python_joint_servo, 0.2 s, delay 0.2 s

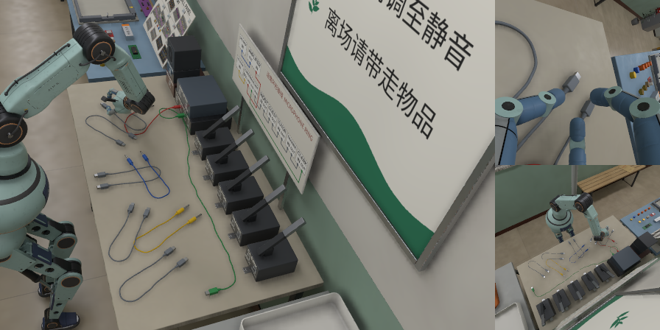R joints -18 44 104 -111 -60 87, 354 349 61, -34 77 -55, 67 60 43, 32, tips 0 -24 146, 21 12 147, -21 12 146. Torso joints 258. Base. Camera 128 -1348 1358, 34 64 -69, 93 -36 13
arm.servo_j([-0.315, 0.771, 1.810, -1.943, -1.046, 1.516])
arm.gripper.move(0.032)
arm.move_thumb(0.000, -0.024, 0.146)
arm.move_index(0.021, 0.012, 0.147)
arm.move_middle(-0.021, 0.012, 0.146)
torso.move(0.258)
base.move(0.000, 0.000, 0.000)

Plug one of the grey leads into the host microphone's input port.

arm.servo_j([-0.352, 0.830, 1.762, -1.986, -1.055, 1.505])
arm.move_thumb(0.000, -0.023, 0.146)
arm.move_index(0.020, 0.012, 0.147)
